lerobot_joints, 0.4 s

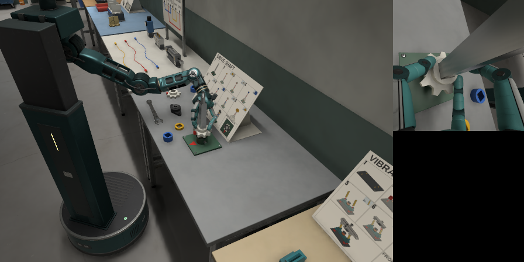R joints 74 53 55 -48 -75 165, 54 -597 101, -81 2 -58, -9 98 15, 45, tips 0 -53 152, 24 14 153, -10 6 154. Torso joints 586. Base. Camera -900 -856 839, 76 21 -62, 27 -96 1
{"j1.pos": 73.7, "j2.pos": 52.7, "j3.pos": 54.6, "j4.pos": -48.0, "j5.pos": -75.3, "j6.pos": 165.2, "grip.pos": 30, "thumb_x.pos": 0.0, "thumb_y.pos": -52.8, "thumb_z.pos": 152.5, "index_x.pos": 23.8, "index_y.pos": 13.8, "index_z.pos": 152.6, "middle_x.pos": -9.9, "middle_y.pos": 5.7, "middle_z.pos": 154.2, "t1.pos": 585.9, "forward.pos": 0.0, "left.pos": 0.0, "turn_left.pos": 0.0}

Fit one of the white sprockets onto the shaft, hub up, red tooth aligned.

{"j1.pos": 73.7, "j2.pos": 52.7, "j3.pos": 54.7, "j4.pos": -47.9, "j5.pos": -75.4, "j6.pos": 165.1, "grip.pos": 36, "thumb_x.pos": 0.0, "thumb_y.pos": -75.4, "thumb_z.pos": 149.6, "index_x.pos": 24.0, "index_y.pos": 13.9, "index_z.pos": 152.6, "middle_x.pos": -3.0, "middle_y.pos": 2.0, "middle_z.pos": 149.5, "t1.pos": 585.9, "forward.pos": 0.3, "left.pos": 0.0, "turn_left.pos": 0.0}
